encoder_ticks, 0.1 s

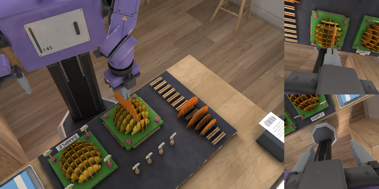R joints 153 59 61 127 91 116 -157, 340 -199 302, 0 0 -100, 0 -100 0, 94. L joints 161 12 31 111 -3 -71 72, 434 111 228, 0 0 -100, 23 -97 0, 1. Torso joints 763. Base. Camera 847 -24 847, -51 24 -82, 44 90 -1
3794,2715,2737,3492,3087,3364,261,94,3874,2185,2398,3306,2009,1244,2862,1,763,0,0,2048

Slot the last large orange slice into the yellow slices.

3794,2715,2737,3492,3087,3364,261,94,3859,2179,2391,3320,1989,1282,2854,0,763,0,0,2048
